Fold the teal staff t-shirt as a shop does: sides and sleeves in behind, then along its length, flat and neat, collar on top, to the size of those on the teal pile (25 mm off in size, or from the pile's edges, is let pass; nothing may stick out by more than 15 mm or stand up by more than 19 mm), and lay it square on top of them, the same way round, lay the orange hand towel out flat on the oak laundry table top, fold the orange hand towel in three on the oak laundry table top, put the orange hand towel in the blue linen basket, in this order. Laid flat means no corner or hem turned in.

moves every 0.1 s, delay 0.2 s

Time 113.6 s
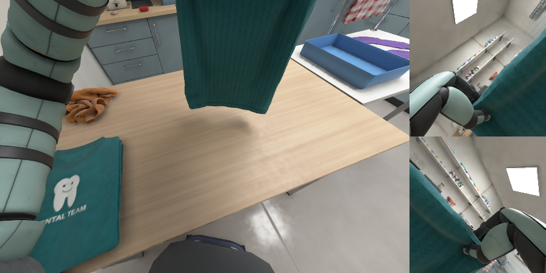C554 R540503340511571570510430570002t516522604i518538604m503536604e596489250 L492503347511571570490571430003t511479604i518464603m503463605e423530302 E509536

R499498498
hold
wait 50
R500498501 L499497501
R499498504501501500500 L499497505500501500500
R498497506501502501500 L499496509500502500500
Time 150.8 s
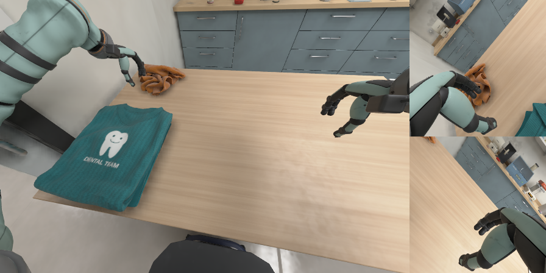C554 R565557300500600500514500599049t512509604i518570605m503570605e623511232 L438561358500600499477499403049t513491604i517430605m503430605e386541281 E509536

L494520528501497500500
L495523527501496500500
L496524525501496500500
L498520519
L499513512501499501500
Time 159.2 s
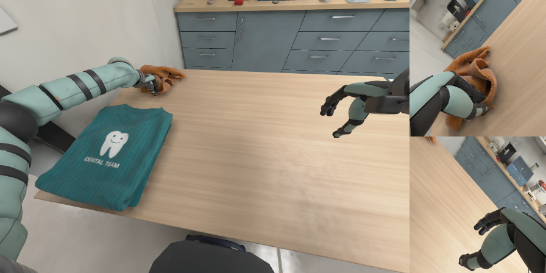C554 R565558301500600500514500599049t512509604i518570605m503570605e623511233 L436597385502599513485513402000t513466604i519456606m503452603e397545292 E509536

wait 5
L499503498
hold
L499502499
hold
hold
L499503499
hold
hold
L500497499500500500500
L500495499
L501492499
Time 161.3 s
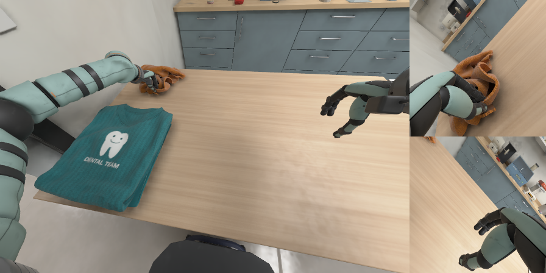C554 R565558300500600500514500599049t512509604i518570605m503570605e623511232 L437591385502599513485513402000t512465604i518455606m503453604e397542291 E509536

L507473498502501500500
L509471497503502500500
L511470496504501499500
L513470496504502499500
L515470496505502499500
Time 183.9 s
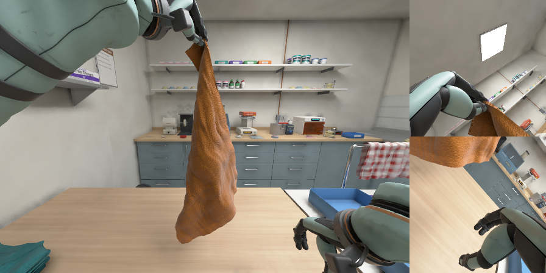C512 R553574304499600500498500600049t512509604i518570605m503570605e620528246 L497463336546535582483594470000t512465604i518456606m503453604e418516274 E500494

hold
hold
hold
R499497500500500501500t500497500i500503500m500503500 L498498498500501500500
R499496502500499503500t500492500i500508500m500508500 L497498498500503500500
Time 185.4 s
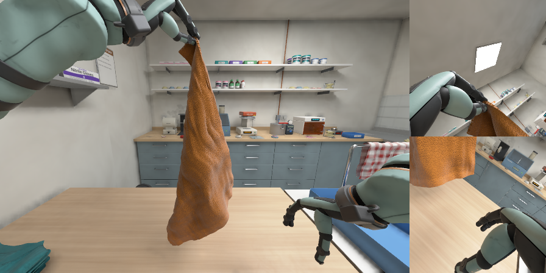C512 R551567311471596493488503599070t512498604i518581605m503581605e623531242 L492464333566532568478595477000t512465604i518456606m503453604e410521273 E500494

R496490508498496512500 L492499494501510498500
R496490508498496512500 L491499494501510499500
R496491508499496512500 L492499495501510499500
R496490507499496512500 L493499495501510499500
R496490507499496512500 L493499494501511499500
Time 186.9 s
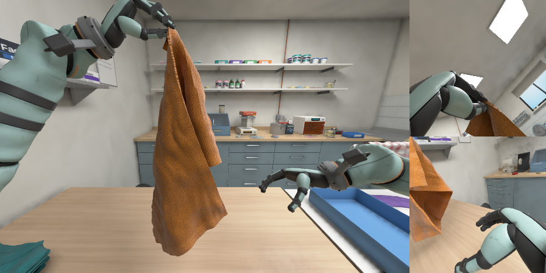C512 R542552324424556467462503593070t512498604i518581605m503581605e621544254 L481464324595523521477597494000t512465604i518456606m503453604e413536281 E500494

R491492506495496510500e488526521 L493499494500510499500e516505506
R491492506495496510500e486524520 L493499493500510499500e516504506
R490492505495496511500e485523519 L493499493500510499500e516503506
R489492505495496511500e484521518 L493499493500510498500e516501505
R489493506495496511500e483520517 L494499493500510498500e515500504
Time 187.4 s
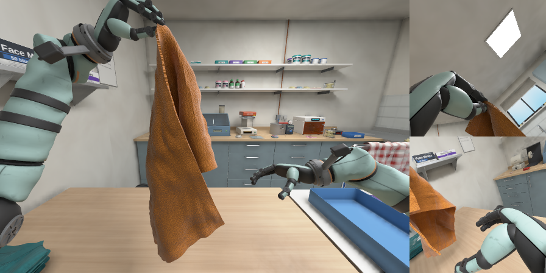C512 R538548328418536456454504589070t512498604i518581605m503581605e616558264 L477464321598521502479598499000t512465604i518456606m503453604e420539285 E500494

R489492505495496511500e482518517 L494499492500510499500e515498503
R489493505495496510500e482517516 L493500492500510499500e515497502
R489493504496496509500e482514514 L494499493500509499500e512496501
R490494503496496509500e484512512 L495499494500508499500e509495500
R492495502497497507500e486510509 L495498494501507499500e508496500
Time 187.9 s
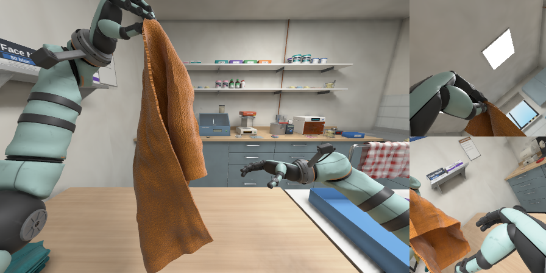C512 R532544331417514447446502584070t512498604i518581605m503581605e608568272 L474464317597519484481598503000t512465604i518456606m503453604e427539287 E500494

R493495501498498506500 L496498494500506499500e508496500
R494496500498499505500 L498499495500504499500e506497501
R496497500498499503500 L498499496500503499500e505497501
L499499497500502500500
R499498499
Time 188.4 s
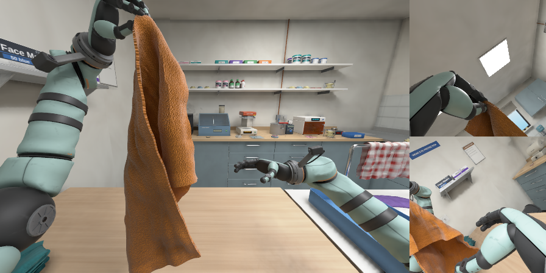C512 R528542333418501442442500582070t512498604i518581605m503581605e602573276 L472464315595517473483599505000t512465604i518456606m503453604e431537287 E500494

hold
hold
hold
hold
hold
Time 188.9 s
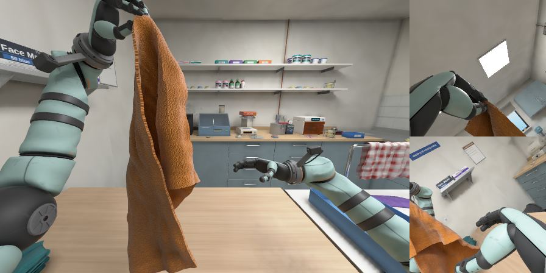C512 R528542333419500442442500581070t512498604i518581605m503581605e601573277 L472464315594517472483598505000t512465604i518456606m503453604e432537287 E500494

L500499497
hold
hold
hold
hold
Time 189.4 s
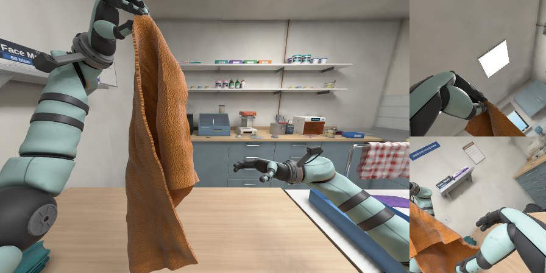C512 R528542333419500442442500581070t512498604i518581605m503581605e602573277 L472464315594517472483598505000t512465604i518456606m503453604e432537287 E500494

hold
hold
hold
hold
hold
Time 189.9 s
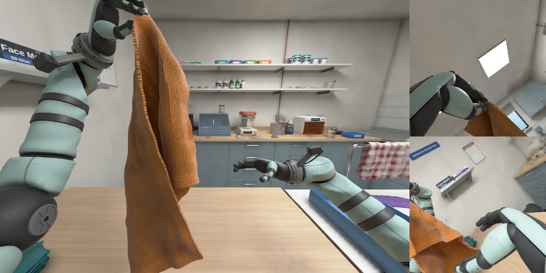C512 R528542333419500442442500581070t512498604i518581605m503581605e602573277 L472464315594517472483598505000t512465604i518456606m503453604e432537287 E500494

hold
hold
hold
E503514
E508541
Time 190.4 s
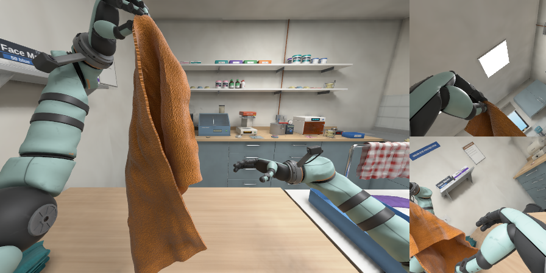C512 R528542333419500442442500581070t512498604i518581605m503581605e602573277 L472464315594517472483598505000t512465604i518456606m503453604e432537287 E500494

E514572
E518593
E518595
E514576
hold
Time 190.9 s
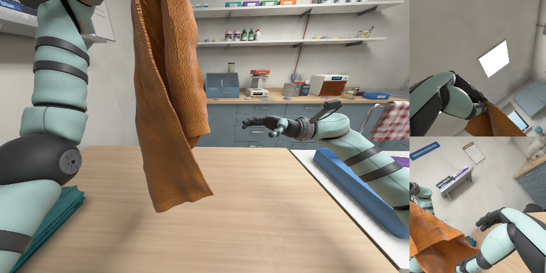C530 R534535332416500447447500584070t512498604i518581605m503581605e604566272 L477457317593517467484598506000t512465604i518456606m503453604e436530291 E503512

hold
hold
hold
hold
hold
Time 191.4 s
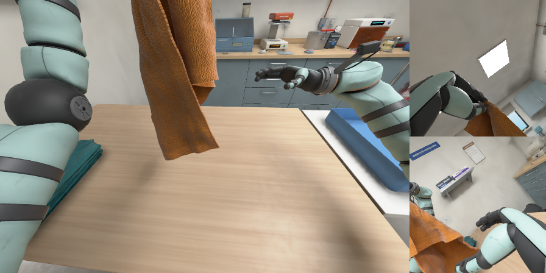C541 R538530333414500450450500586070t512498604i518581605m503581605e606561270 L481452320592517464484598506000t512465604i518456606m503453604e438525295 E506524

hold
hold
hold
hold
hold
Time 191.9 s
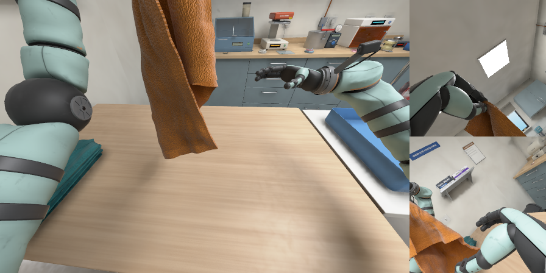C542 R538530333414500450450500586070t512498604i518581605m503581605e606561270 L481452320592517464484598506000t512465604i518456606m503453604e438525296 E506524

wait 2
R499499495500501500500t500504500i500497500m500497500
R498501492500502500500t500509500i500491500m500491500
R498503489500503500500t500504500i500498500m500499500
R498505487500504500500t501514500i500492500m500496499
R497506484500505500500t500503500i500497500m500497500
R495507481500506501500t500504500i500496500m500495500
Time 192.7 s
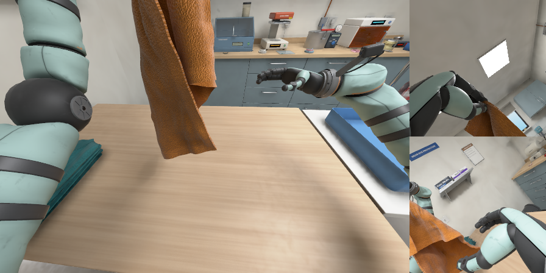C542 R537531330412500452452500588059t512504604i518575605m503575605e609563267 L481452320592517464484598506000t512465604i518456606m503453604e438525295 E506524

R493508479500507501500t500499500i500498500m500495500
R492509478501507500500t500509499i500494500m500498500
R491509477500508500500t500499500i500499500m500498500
R489508478500508500500t500499500
R488508479500508500500i500502500
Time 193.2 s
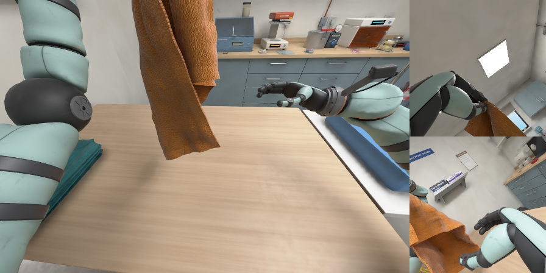C542 R535536321407500464464500593048t513510605i518570606m503571605e616569256 L481452320592517464484598506000t512465604i518456606m503453604e438525296 E506524

R488508480500508500500t500498500
R487508481500508500500
R486508482500507500500
R483507482500507499500
R481507482500506499500
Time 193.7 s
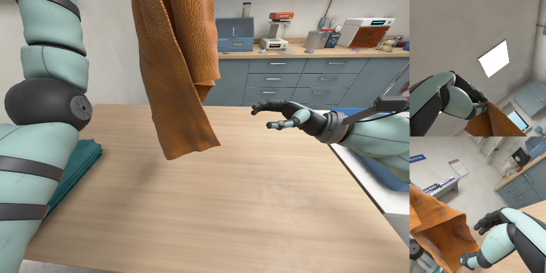C542 R528541310402499480480500598048t513509604i518570606m503570605e624566246 L481452320592517464484598506000t512465604i518456606m503453604e438525296 E506524

R481505483500503500500e499434503
R487502488500504501500e492444506
R490502492500505500500e492465507
R487503491500505499500
R481504491500506499500
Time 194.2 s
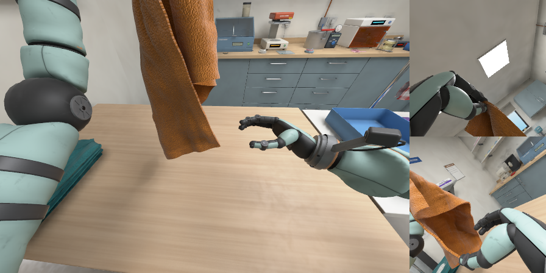C542 R520545302401499490490500599048t513509604i518570606m503570605e626537244 L481452320592517464484598506000t512465604i518456606m503453604e438525296 E506524

R478503493500506499500
R477502495
R477500497
R479499498
R481498498
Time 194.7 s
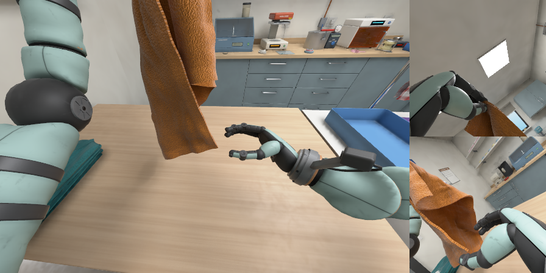C541 R510548299400500499499499600049t513509604i518570606m503570605e619529253 L481452320592517464484598506000t512465604i518456606m503453604e438525296 E506524

R484498499
R487499499
R490499499
R494498499
hold
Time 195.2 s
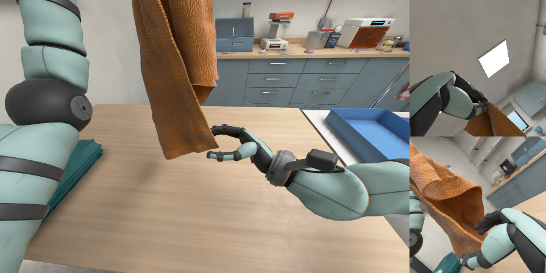C541 R501548299400500499499499600049t513509604i518570606m503570605e612528262 L481452320592517464484598506000t512465604i518456606m503453604e438525296 E506524

R499498499
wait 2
Rt500505500i500496500m500495500
hold
Rt500505500i500496500m500495500
Rt500504500i500495500m500495500
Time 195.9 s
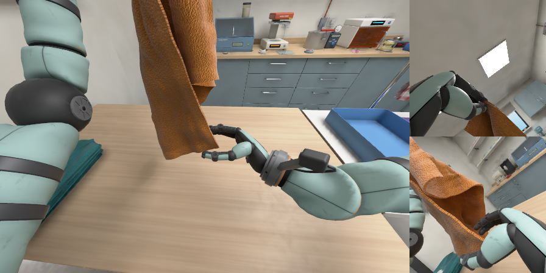C541 R499548299400500499499500600047t513510604i518570606m503569605e610528264 L481452320592517464484598506000t512465604i518456606m503453604e438525296 E506524

Rt500504500i500495500m500495500
Rt500504500i500494500m500495500
Rt500504500i500494500m500495500
Rt500504500i500494500m500495500
Rt500504500i500494500m500495500
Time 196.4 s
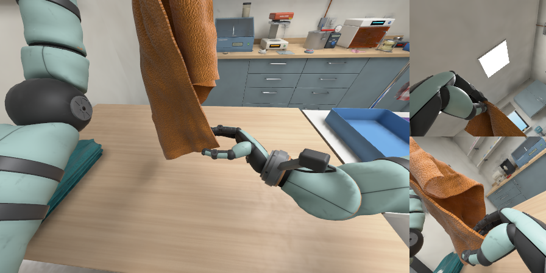C541 R499548299400500499499500600033t513516605i518562606m503561605e611528264 L481452320592517464484598506000t512465604i518456606m503453604e438525296 E506524

Rt500504500i500494500m500495500
Rt500505500i500494500m500495500
Rt500505500i500494500m500495500
Rt500505500i500494500m500495500
Rt500505500i500493500m500495500
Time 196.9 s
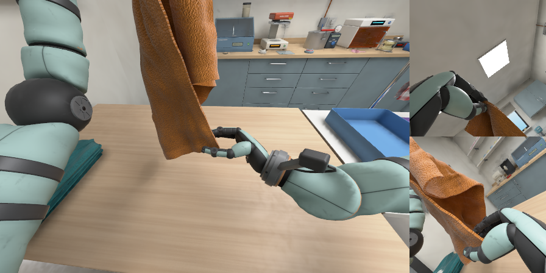C541 R499548299400500499499500600019t513522605i518553606m503554605e611528264 L481452320592517464484598506000t512465604i518456606m503453604e438525296 E506524

Rt500505500i500493500m500495500
Rt500505500i500494499m500495500
Rt500505500i500494499m500495500
Rt500505500i500494498m500494500
Rt500506500m500494500
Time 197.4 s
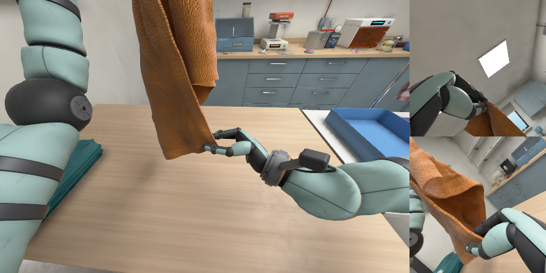C541 R499548299400500499499500600004t513529605i518544606m503547606e611528264 L481452320592517464484598506000t512465604i518456606m503453604e438525296 E506524

Rt500508499m500494499
Rt500509497i499495498m500497498
Rt502522491i498486494m501493495
Rt504532484i497480489m501489493
Rt504535482i497478488m501488493
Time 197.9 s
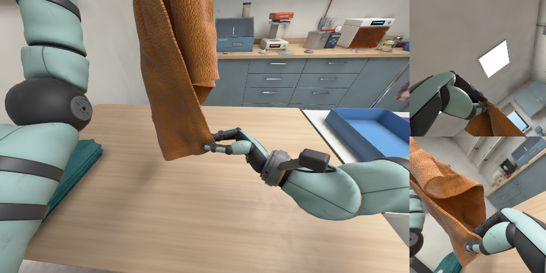C541 R499548299400500499499500600000t513530606i518543606m503542606e611528264 L481452320592517464484598506000t512465604i518456606m503453604e438525296 E506524

hold
Rt504534482
hold
hold
hold
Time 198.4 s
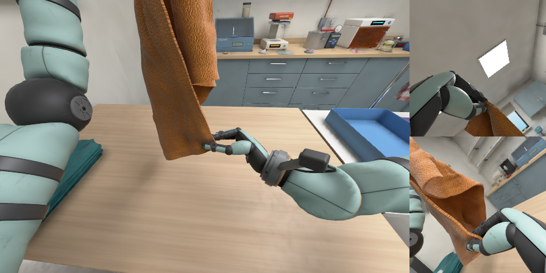C541 R499548299400500499499500600000t513532605i518541605m504542606e611528264 L481452320592517464484598506000t512465604i518456606m503453604e438525296 E506524

hold
hold
hold
hold
hold
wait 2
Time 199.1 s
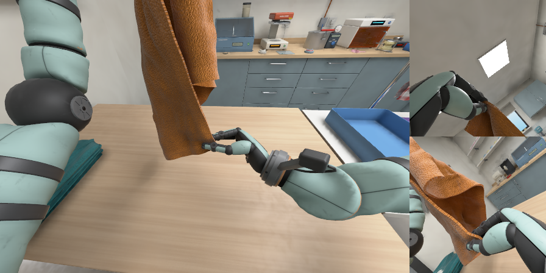C541 R499548299400500499499500600000t513532605i518541605m504542606e611528264 L481452320592517464484598506000t512465604i518456606m503453604e438525296 E506524

hold
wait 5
R500497500 L497498499500499500500
R500496501502499500500 L494498499500498501500
R501495501503498499500 L492498499499497501500e499501500
R501494501503497499500 L491498500499496501500
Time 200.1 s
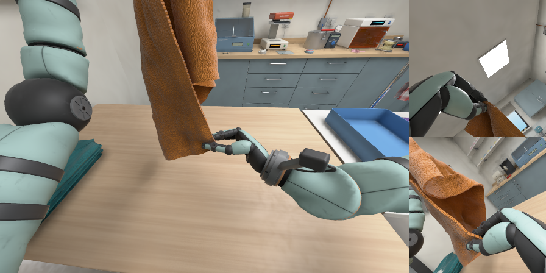C541 R499547299400500499499500600000t513532605i518541605m504542606e610528264 L480452320592517464484598506000t512465604i518456606m503453604e438525296 E506524

R501492502504496499500 L489498501499495501500
R501491503505496499500 L487497501499494502500
R501490504505496499500 L486498502499494502500
R502489504505496498500 L485498502499493502500
R503489505506495497500 L484499503499492503500
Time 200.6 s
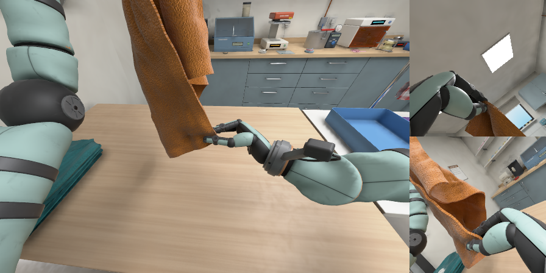C542 R500544301400502493493492599000t513532605i518541605m504542606e612528262 L475452321594519472480598502000t512465604i518456606m503453604e434525295 E506524

R503488506507495496500 L483499503498491503500
R504487507508495495500 L482500503498490503500
R504486507508494495500 L481501504498490503500
R504486507508495494500 L482502505498489504500
R505487508508496493500 L483502505498489504500
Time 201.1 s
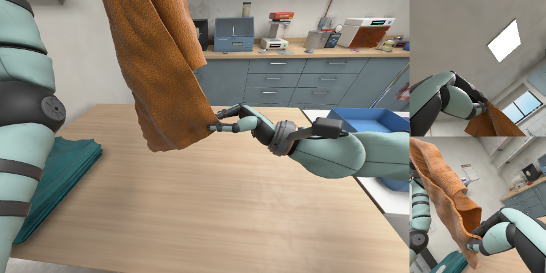C542 R501540304401508485484483597000t513532605i518541605m504541606e614529260 L467452324596523485476597497000t512465604i518456606m503453604e426526294 E506524

R505487509508496493500 L484503505498489504500
R506487510508497493500 L485504506498489504500
R507487510508498492500 L486505506498489503500
R506487509508498491500 L487506507498489503500
R506487509508498491500 L488506507498489504500
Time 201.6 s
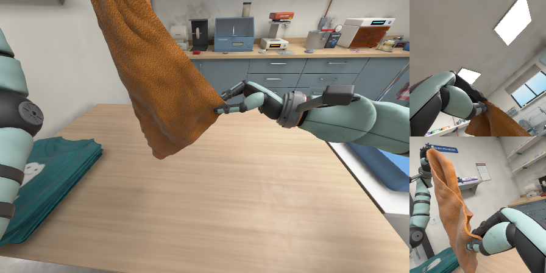C542 R505533310406526479471470591000t513532605i518541605m504541606e616538261 L456455329595531506470594486000t512465604i518456606m503453604e416527292 E506524

R507488510507499491500 L489506507498490504500
R508488512507500491500 L490507509498490504500
R509488513507501490500 L491508510498489504500
R509489513507502489500 L493509510498489504500
R510490513507503489500 L493508510498489504500
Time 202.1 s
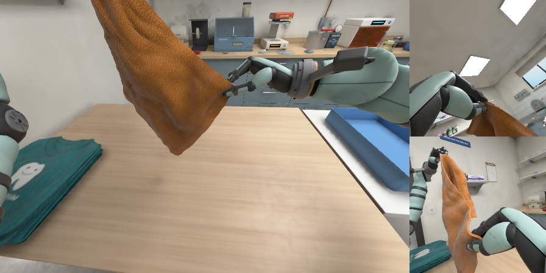C542 R509527317412545482463463585000t512532605i518541605m504541606e613538264 L450459335590538524468591475000t512465604i518456606m503453604e410529289 E506524

R510490514507504490500 L495509511498489504500
R511490514507504490500 L496510512498489503500
R512491515507505490500 L497511512498489503500e498508501
R512491516507506490500 L498512513498489504500
R513491516507506489500 L499512513498489504500
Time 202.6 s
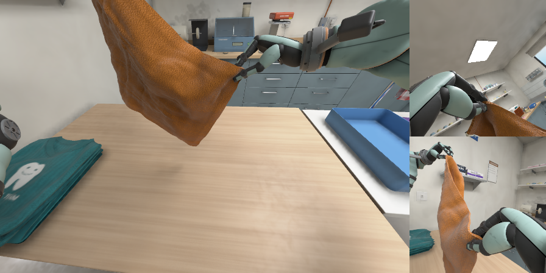C542 R515523326423563493460459582000t512532605i518541605m504541606e611531264 L446466342580545540468588465000t512465604i518456606m503453604e405532288 E506524

R514492516507507489500 L500512513498489504500
R514492516506508490500 L501512513498489504500
R514492516506509491500 L502514514498489504500
R515493516507509491500 L503514514498490503500
R516494517507510491500 L504515514498490503500
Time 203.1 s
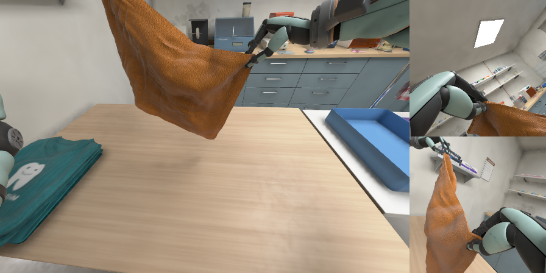C542 R523520336437577511461457581000t512532605i518541605m504541606e608523264 L445474351566552554470584454000t511465604i518456606m503453604e403536287 E506524

R517494517507511491500 L505516514498489504500
R517494516507511492500 L507516513498489504500
R517494516507512492500 L508517513498489504500
R518495516507512492500 L508518513498489504500
R518496515507512493500 L509518512498489504500
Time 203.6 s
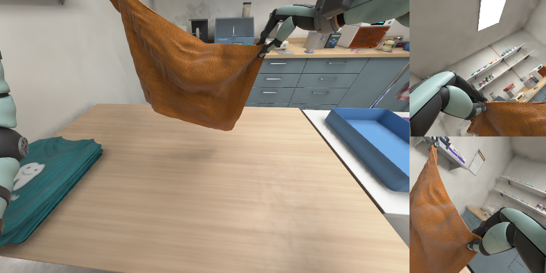C542 R532517347455583532470452582000t512532605i518541605m504541606e607518263 L446484360550559563475580445000t511465604i518456606m503453604e403540288 E506524

R519496515507513494500 L511519512497489503500
R520496514507514494500 L512520512497489503500
R520497514507514495500 L513521511498490504500
R518497512507513496500 L513520509498490504500
R517498511507512496500 L513519507498491503500
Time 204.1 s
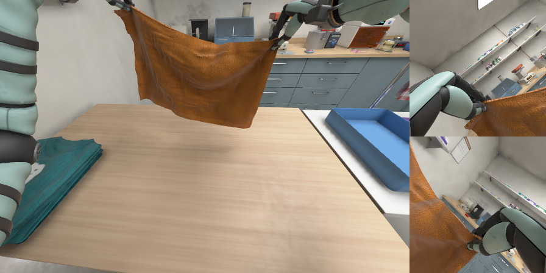C542 R543516357476582551483444581000t512532605i518541605m504541606e605514262 L451496369532565569483576437000t511465604i518456606m503453604e405543289 E506524

R516497509506511496500 L512517506499492503500
R515498507506511497500 L511515505499492503500
R513498506505510498500 L510514503498493502500
R511498505504508498500 L510513502498494502500
R509498504504507499500 L508511502499495502500
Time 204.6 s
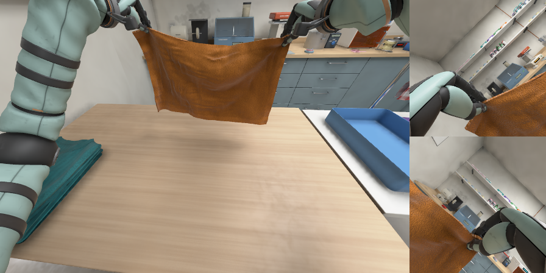C542 R553515364494576565497435576000t512532605i518541605m504541605e604514263 L457507374515568571490573432000t511465604i518456606m503453604e410547292 E506524

R508499502504506499500 L507508501500496501500
R506499501503505499500 L506506501500497501500
R505498501502504499500 L505505500499497501500
hold
R500499499
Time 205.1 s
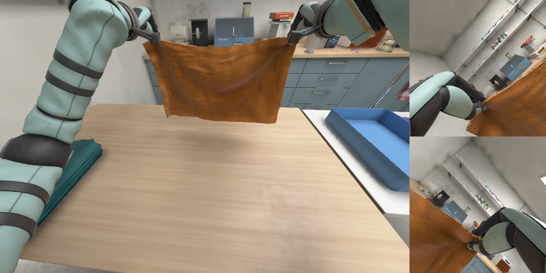C542 R559515367504572570505430571000t512532605i518541605m504541605e603514264 L461514376507570571494571430000t511465604i518456606m503453604e414550294 E506524

hold
hold
hold
hold
L500498499
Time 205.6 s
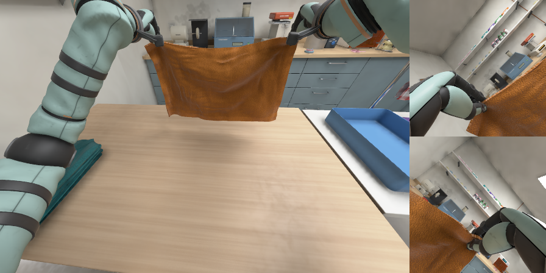C542 R559515368506571570506430571000t512532605i518541605m504541605e603514264 L462514376506571570495571429000t511465604i518456606m503453604e415550294 E506524

hold
L500498499
hold
hold
hold
